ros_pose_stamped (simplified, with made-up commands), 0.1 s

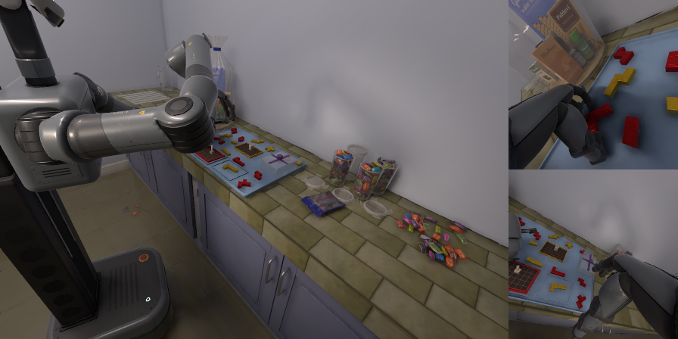R 505 -7 1042, 0 0 -100, 100 0 0, 96, tips 17 -13 122, 29 106 124, 6 107 125, -18 107 121. L 604 367 760, -1 1 -100, -24 -97 -1, 29, tips 17 -15 108, 27 -77 109, 6 -43 75, -13 -40 67. Base. Camera 257 -792 1345, 41 74 -54, 90 -44 8
right_pose: {position: {x: 0.5054, y: -0.0070, z: 1.0418}, orientation: {x: -0.707, y: -0.707, z: 0.000, w: 0.000}}
right_gripper: {position: 0.0960}
right_thumb: {thumb_x: 0.0168, thumb_y: -0.0127, thumb_z: 0.1219}
right_index: {index_x: 0.0291, index_y: 0.1059, index_z: 0.1235}
right_middle: {middle_x: 0.0056, middle_y: 0.1070, middle_z: 0.1246}
right_ring: {ring_x: -0.0180, ring_y: 0.1068, ring_z: 0.1211}
left_pose: {position: {x: 0.6044, y: 0.3673, z: 0.7598}, orientation: {x: -0.993, y: 0.119, z: 0.007, w: 0.005}}
left_gripper: {position: 0.0286}
left_thumb: {thumb_x: 0.0173, thumb_y: -0.0153, thumb_z: 0.1078}
left_index: {index_x: 0.0268, index_y: -0.0774, index_z: 0.1090}
left_middle: {middle_x: 0.0056, middle_y: -0.0435, middle_z: 0.0745}
left_ring: {ring_x: -0.0131, ring_y: -0.0403, ring_z: 0.0669}
base: {forward: 0.0000, left: 0.0000, turn_left: 0.000}

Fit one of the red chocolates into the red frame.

right_pose: {position: {x: 0.5052, y: -0.0070, z: 1.0420}, orientation: {x: -0.707, y: -0.707, z: 0.000, w: 0.000}}
left_pose: {position: {x: 0.6046, y: 0.3674, z: 0.7625}, orientation: {x: -0.993, y: 0.119, z: 0.007, w: 0.005}}
left_gripper: {position: 0.0259}
left_thumb: {thumb_x: 0.0173, thumb_y: -0.0165, thumb_z: 0.1078}
left_index: {index_x: 0.0268, index_y: -0.0754, index_z: 0.1090}
left_middle: {middle_x: 0.0056, middle_y: -0.0435, middle_z: 0.0747}
left_ring: {ring_x: -0.0132, ring_y: -0.0404, ring_z: 0.0672}
